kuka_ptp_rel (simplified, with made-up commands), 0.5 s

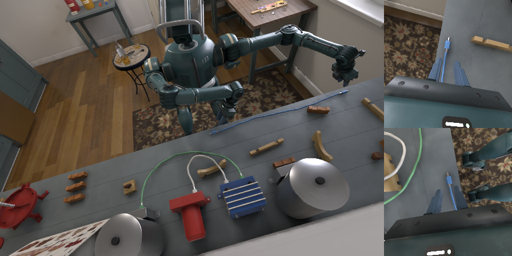R joints 106 -10 -104 87 -71 100 2, 346 48 114, 0 -43 -90, -100 -1 0, 29. L joints 110 91 -108 73 65 -85 73, 347 735 117, 0 42 -91, 100 -1 0, 29. Torso joints 261. Base. Camera 882 -89 880, -58 -2 -82, 23 96 -19

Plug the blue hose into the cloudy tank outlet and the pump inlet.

R: PTP_REL {A1 -0.01, A2 -0.18, A3 -0.01, A4 -0.19, A5 0.02, A6 0.07, A7 -0.01}
L: PTP_REL {A1 -0.08, A2 -0.04, A3 -0.08, A4 -0.24, A5 0.14, A6 0.21, A7 -0.12}
SET_base({forward 0.0, left 9.8, turn_left 0.00})
